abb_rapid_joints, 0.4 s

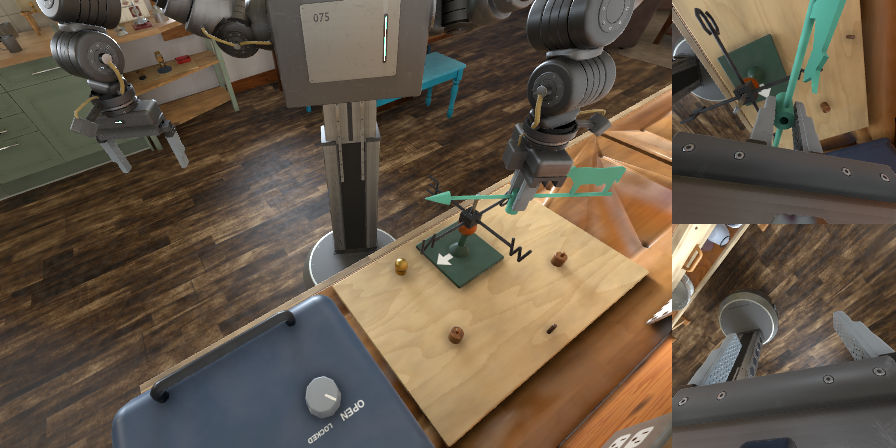R joints -20 129 20 128 -62 25 148, 379 -430 302, 0 0 -100, 0 -100 0, 110. L joints 119 32 -120 105 -71 20 -116, 527 260 257, 1 1 -100, 100 -10 1, 20. Torso joints 840. Camera 936 -57 679, -67 -2 -74, 5 100 -7
T_ROB_R: MoveAbsJ [-20.0,128.8,19.8,128.3,-62.3,24.7,148.2], vmax, fine, tool0;
T_ROB_R: g_MoveTo 110.0;
T_ROB_L: MoveAbsJ [119.4,31.8,-119.6,104.5,-71.1,19.8,-115.9], vmax, fine, tool0;
T_ROB_L: g_MoveTo 20.1;
Set_torso [840.2];

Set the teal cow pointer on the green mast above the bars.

T_ROB_R: MoveAbsJ [-20.2,128.8,19.8,128.3,-62.2,24.5,148.2], vmax, fine, tool0;
T_ROB_L: MoveAbsJ [121.0,31.6,-115.8,119.7,-69.9,18.3,-115.0], vmax, fine, tool0;
T_ROB_L: g_MoveTo 0.4;
Set_torso [841.4];
